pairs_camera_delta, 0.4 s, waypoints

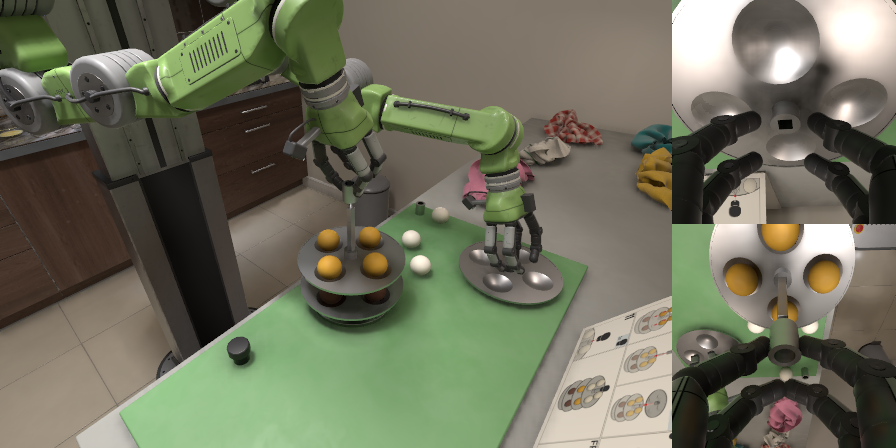R 33 -72 564, 29 62 73, -73 -35 58, 17, tips 19 -15 147, 18 17 146, -18 6 143, -18 -6 143. L 354 71 692, 28 93 23, 78 -36 51, 35, tips 19 25 147, 18 -26 147, -18 -25 147, -18 25 146. Base. Camera 503, -3 -84 -55

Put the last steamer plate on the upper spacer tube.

R: position x=-1 y=+23 z=+16 rotation rx=+0.0 ry=+0.0 rz=-0.1 grip=-15 thumb thumb_x=+0 thumb_y=+14 thumb_z=-6 index index_x=+0 index_y=-21 index_z=-9 middle middle_x=+0 middle_y=-9 middle_z=-4 ring ring_x=+0 ring_y=+9 ring_z=-4 | L: position x=+2 y=+7 z=+2 rotation rx=-0.1 ry=+0.1 rz=-0.3 grip=-17 thumb thumb_x=+0 thumb_y=-6 thumb_z=-1 index index_x=+0 index_y=+7 index_z=-1 middle middle_x=+0 middle_y=+7 middle_z=-1 ring ring_x=+0 ring_y=-5 ring_z=-1 | base forward=+0 left=+0 turn_left=+0.0
